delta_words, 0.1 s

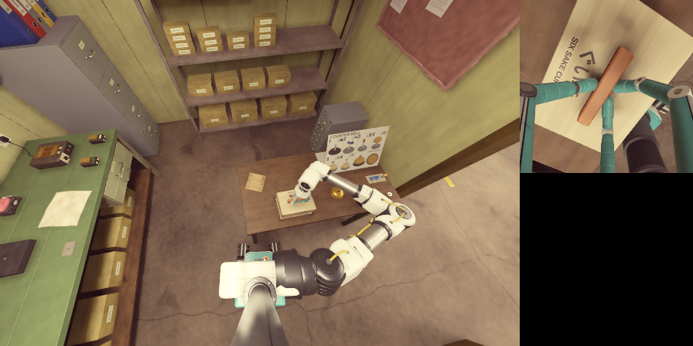R 218 998 349, 0 100 2, 18 2 -98, 17, tips 0 -18 198, 11 8 198, -11 8 198. Base. Camera 1940, 0 88 47, 100 0 0

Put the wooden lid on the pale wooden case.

R down 24 tipaway 1 close 14t500511497i491492496m509491496 B500500500
